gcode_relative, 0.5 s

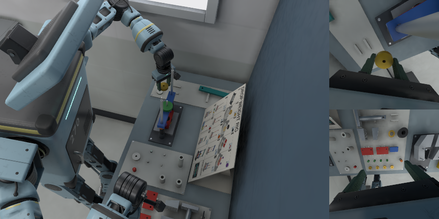R 320 -259 254, 0 0 -100, 0 -100 0, 110. L 349 407 112, 1 0 -100, -77 -64 0, 47. Base. Camera 432 -503 1182, -5 58 -81, 100 9 1

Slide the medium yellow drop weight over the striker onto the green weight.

T2 G91 G1 X-37.0 Y-87.3 Z57.7 A0.1 B-0.1 C0.8 S35.5
